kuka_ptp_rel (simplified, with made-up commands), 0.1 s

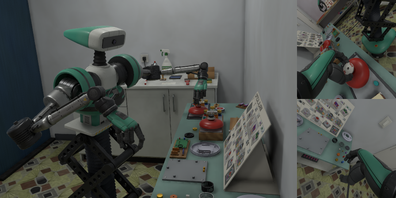R joints -5 69 32 128 70 -82 21, 430 -362 192, 0 0 -100, 100 9 0, 49, tips 15 14 124, 24 79 125, 6 79 125, -10 40 66, -21 39 60. L joints 1 75 16 73 109 -103 -100, 357 542 87, -1 0 -100, -9 100 0, 37, tips 16 -21 124, 23 -73 125, 6 -73 125, -10 -41 59, -21 -41 53. Torso joints 239. Base. Camera 995 -1192 648, -48 83 -28, 88 48 -7

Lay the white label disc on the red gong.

R: GRIP(49.8)
L: PTP_REL {A1 0.21, A2 -0.09, A3 -0.39, A4 -0.12, A5 -0.08, A6 0.17, A7 -0.15}
L: GRIP(21.5)
